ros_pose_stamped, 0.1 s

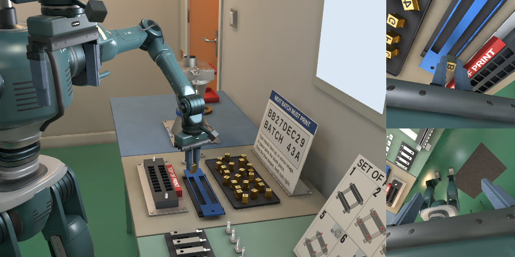R 370 -192 520, 0 0 -100, 0 -100 0, 110. L 270 443 69, 0 1 -100, -46 -89 -1, 15. Base. Camera 887 -752 749, -42 82 -38, 89 46 0
right_pose: {position: {x: 0.3695, y: -0.1916, z: 0.5201}, orientation: {x: 1.000, y: 0.000, z: 0.000, w: 0.000}}
right_gripper: {position: 0.1100}
left_pose: {position: {x: 0.2700, y: 0.4427, z: 0.0685}, orientation: {x: -0.972, y: 0.236, z: 0.001, w: 0.004}}
left_gripper: {position: 0.0149}
base: {forward: 0.0000, left: 0.0000, turn_left: 0.000}

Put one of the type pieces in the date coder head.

right_pose: {position: {x: 0.3696, y: -0.1916, z: 0.5201}, orientation: {x: 1.000, y: 0.000, z: 0.000, w: 0.000}}
left_pose: {position: {x: 0.2498, y: 0.3846, z: 0.0670}, orientation: {x: -0.937, y: 0.349, z: -0.001, w: 0.000}}
left_gripper: {position: 0.0000}
